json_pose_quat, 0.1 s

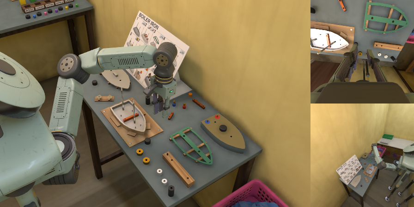R 641 6 183, -5 0 -100, 13 -99 0, 26. Base. Camera 122 -726 1023, 41 62 -67, 83 -55 0
{"arm": {"position": [0.641, 0.006, 0.183], "rotation": [0.001, 0.998, 0.066, -0.023], "gripper": 0.026}, "base": [0.000, 0.000, 0.000]}

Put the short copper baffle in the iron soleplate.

{"arm": {"position": [0.678, 0.037, 0.153], "rotation": [-0.008, 0.990, 0.131, 0.050]}}
